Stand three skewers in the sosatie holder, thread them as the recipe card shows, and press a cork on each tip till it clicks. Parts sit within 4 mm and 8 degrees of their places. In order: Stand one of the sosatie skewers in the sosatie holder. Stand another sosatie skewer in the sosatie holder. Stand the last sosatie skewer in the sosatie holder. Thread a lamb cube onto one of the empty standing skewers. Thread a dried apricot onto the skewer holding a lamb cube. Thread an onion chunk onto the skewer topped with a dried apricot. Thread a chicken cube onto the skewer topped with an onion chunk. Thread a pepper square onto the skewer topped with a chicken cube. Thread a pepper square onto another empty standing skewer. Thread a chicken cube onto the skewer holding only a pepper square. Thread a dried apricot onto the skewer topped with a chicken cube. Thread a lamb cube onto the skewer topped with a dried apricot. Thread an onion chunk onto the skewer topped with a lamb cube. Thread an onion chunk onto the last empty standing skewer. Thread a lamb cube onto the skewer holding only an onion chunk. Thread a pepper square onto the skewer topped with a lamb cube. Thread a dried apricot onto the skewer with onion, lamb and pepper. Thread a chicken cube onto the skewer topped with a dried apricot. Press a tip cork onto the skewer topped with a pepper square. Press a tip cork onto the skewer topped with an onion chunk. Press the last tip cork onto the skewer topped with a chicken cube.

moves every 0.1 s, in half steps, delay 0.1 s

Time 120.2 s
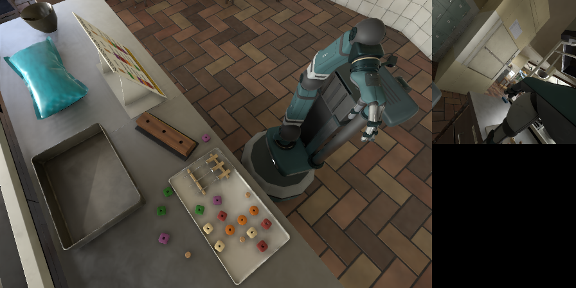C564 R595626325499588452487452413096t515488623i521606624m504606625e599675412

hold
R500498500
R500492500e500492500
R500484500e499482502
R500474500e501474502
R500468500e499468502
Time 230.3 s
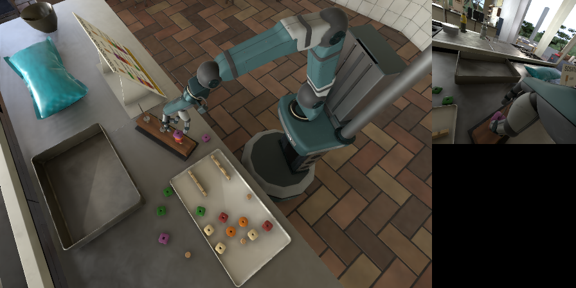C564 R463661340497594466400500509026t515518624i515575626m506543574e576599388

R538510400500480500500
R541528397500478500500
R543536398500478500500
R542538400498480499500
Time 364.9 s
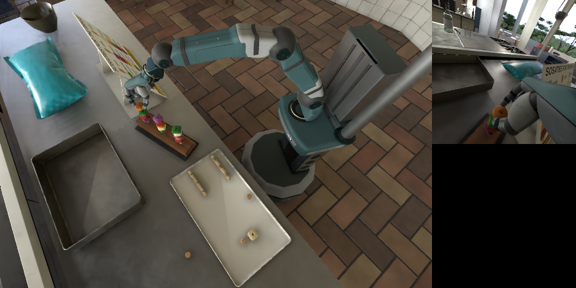C564 R423664370489594467405500532016t514525624i515567625m506545563e545613390

R500524500
R500512500
hold
hold
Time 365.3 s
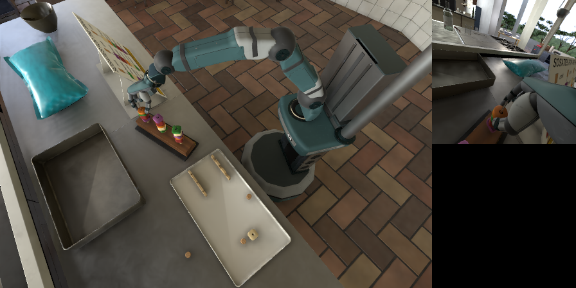C564 R423670370489594467405500532016t514525624i515567625m506545563e545614390

Rt502508499i501492499
Rt500503500i500497500
Rt500499500i500501500
Rt500497500i500503500
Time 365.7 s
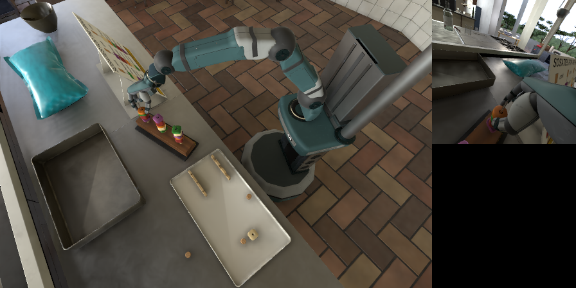C564 R423670370489594467405500532018t514524624i515568626m506545563e545614390

Rt500495500i500505500
Rt500494500i500507500m500499505
Rt501496500m500499506
Ri500503500m500500506
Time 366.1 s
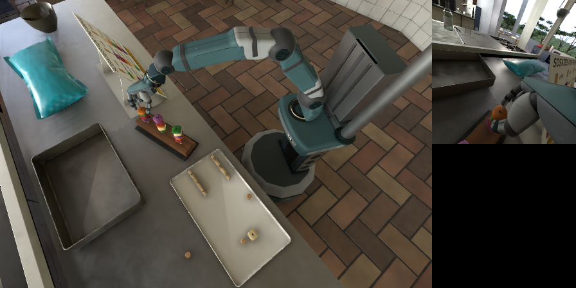C564 R423670370489594467405500532025t514519624i515574626m506544565e545614390

Rm500500506
Rm500500506
hold
hold
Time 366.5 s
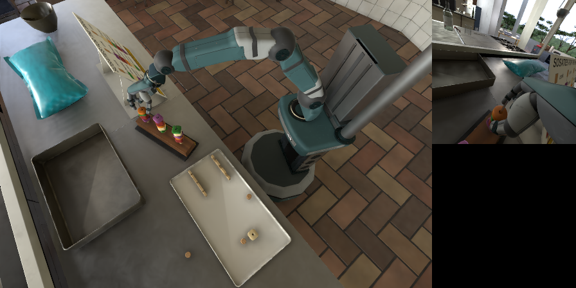C564 R423670370489594467405500532027t515518624i515576626m506544574e545614390

R500498500
R501488502
R503472505
R502456507
R503444505
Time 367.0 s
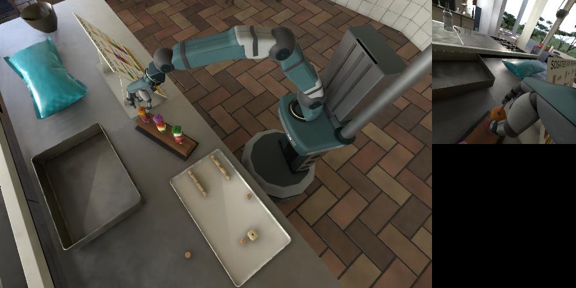C564 R423666371489594468405500532027t515518624i515576626m506544574e546613391

R510430494500498500500
R522424481502494499500
R543438456504486499500
R562464434506480500500
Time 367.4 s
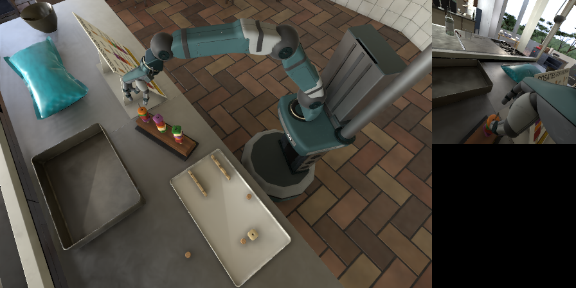C564 R425653370489594468405500531027t515518624i515576626m506544574e547612390

R573480423506478500500
R575488421506476500500
R574494419509474498500
R575498417509474498500
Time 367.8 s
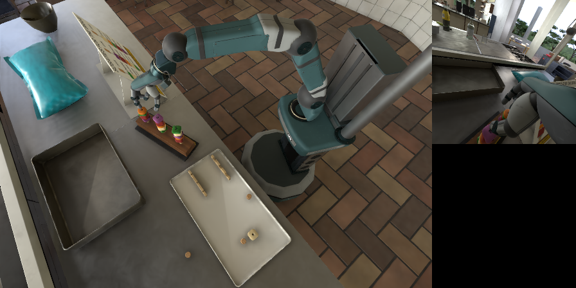C564 R442647353494596472401498513027t515518624i515576626m506544574e561604387

R575498417506474500500
R577498417506474500500
R577498417506472500500
R577502417508470500500
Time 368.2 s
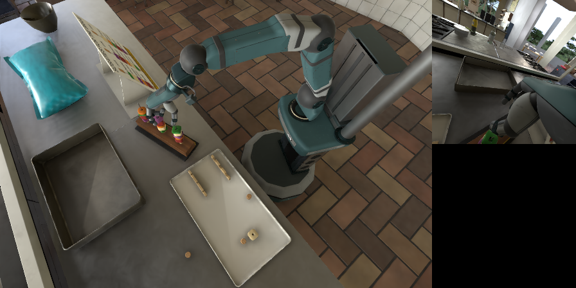C564 R455647339499597476400498496027t515518624i515576626m506544574e569601386

R577504417508470500500
R577506415506472500500
R575512415506472502500
R577518417506470502500
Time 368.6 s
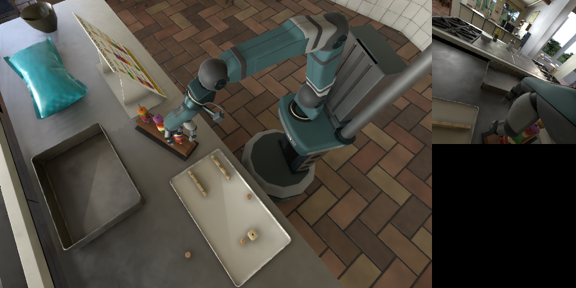C564 R471648323502598482403498475027t515518624i515576626m506544574e576599384

R577524417506470502500
R576526419506470502500
R574534421506470502500
R574538421506472502500
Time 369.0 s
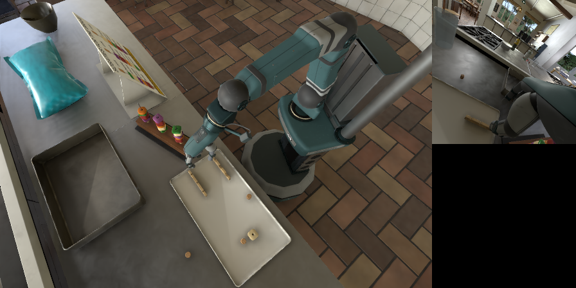C564 R487653307504599487411498455027t515518624i515576626m506544574e580598383

R573544423506472502500
R572548424505472504500
R570552428503472503500
R569556430503474503500
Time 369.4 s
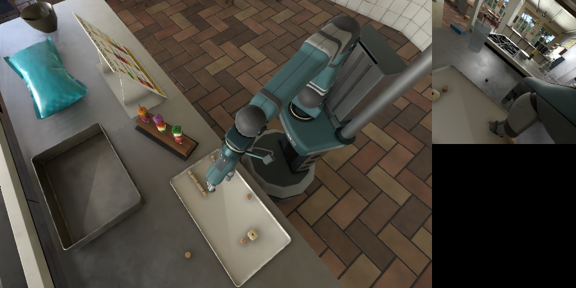C564 R501662292504600493423499437027t515518624i515576626m506544574e581599379

R567560429503474503500
R567560429503474503500
R567560431503476503500
R565556435503476503500
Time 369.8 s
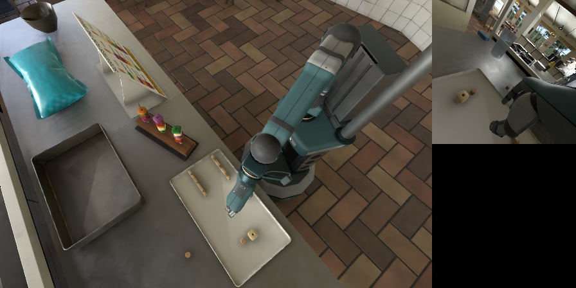C564 R515674278502600497436499423027t515518624i515576626m506544574e580600373

R559550444503478503500
R548542453501482502500
R536528466502488501500
R523516477500492500500
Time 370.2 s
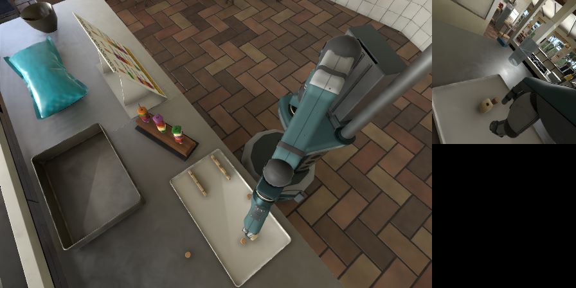C564 R526685266500600500449500414027t515518624i515576626m506544574e580603365

R513508489
R505504495
hold
R502500499500500500500
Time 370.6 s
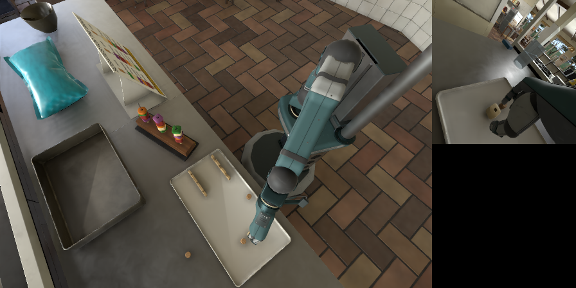C564 R529687263500600500452500412027t515518624i515576626m506544574e580604363

hold
hold
hold
R495508495
R491518487
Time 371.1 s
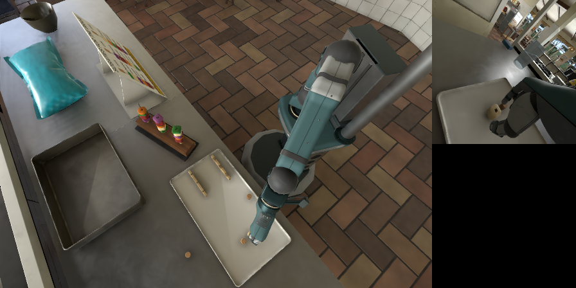C564 R530687263500600500452500412027t515518624i515576626m506544574e579604362

R490530485
R491534487
R496528493
R499522498
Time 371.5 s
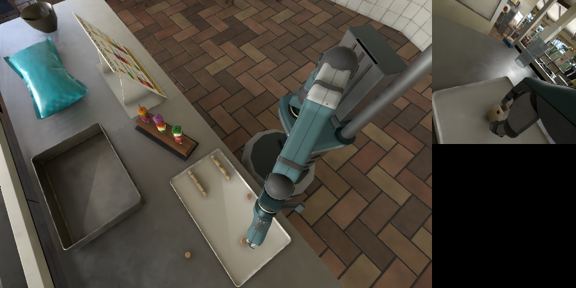C564 R528693260500600500452500412027t515518624i515576626m506544574e577606359

R500512500
hold
hold
Rt500505500i500494500
hold
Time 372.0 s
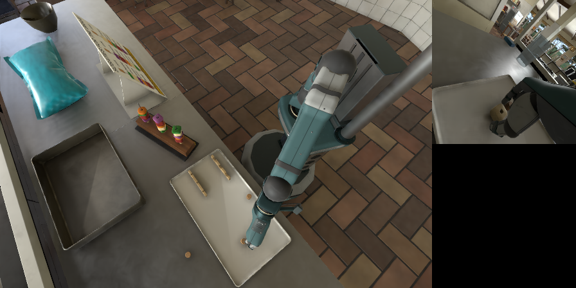C564 R528696260500600500452500412027t515518624i515576626m506544574e577607358

Ri500494500
Rt500504500i500494500
Rt500504500i500494500
Ri500493500
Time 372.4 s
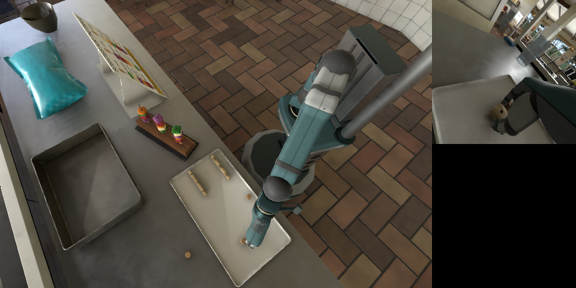C564 R528696260500600500452500412019t515523624i515570626m507544574e577607358

Rt500499500i500497499
Rt500504499i501494498m500500499
Rt501509498i502492497m500500497
Rt501512498i501491498
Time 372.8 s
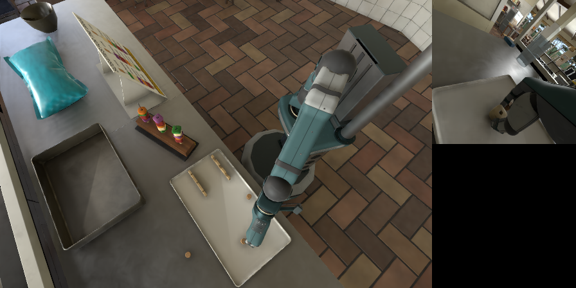C564 R528696260500600500452500412016t515523624i515565625m507544574e577607358

Ri501491498m500500497
Rt501511498m500500497
Rm500500497
Rm500500497
